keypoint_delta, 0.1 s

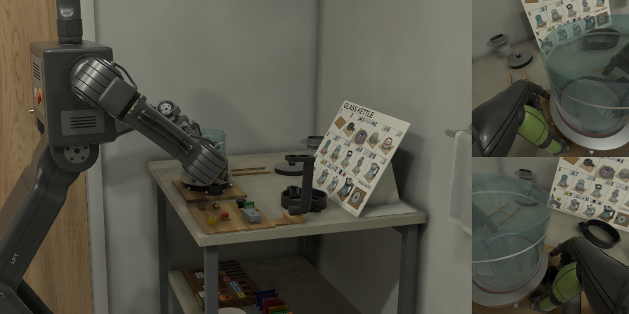R -72 571 2027, -10 91 41, 97 0 25, 62, tips 19 -9 122, 17 92 127, 6 44 75, -10 40 66, -21 39 59. L -112 572 2187, 8 92 -39, -97 -1 -22, 61, tips 19 8 123, 16 -92 127, 6 -44 74, -10 -40 66, -21 -39 59. Base. Camera 623, 0 24 97, 100 0 0

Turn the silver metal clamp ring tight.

R505487484492500498508500502t497497501i499513497m500500500r500500500l500500501 L497486515494500502504500504t497504500i499493499r500501500l501500499
